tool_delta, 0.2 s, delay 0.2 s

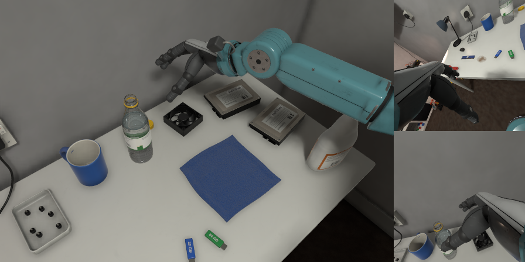R -53 423 490, -74 64 -18, -24 0 97, 96, tips 15 -8 124, 21 102 125, 4 103 125. L 143 483 -2, 0 100 0, 100 0 -9, 96, tips 15 12 123, 21 -106 124, 4 -106 125. Camera 679, 2 77 63, 100 -2 0

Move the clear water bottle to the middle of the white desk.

R471500524t500500500i500500500m500500500 L500500538
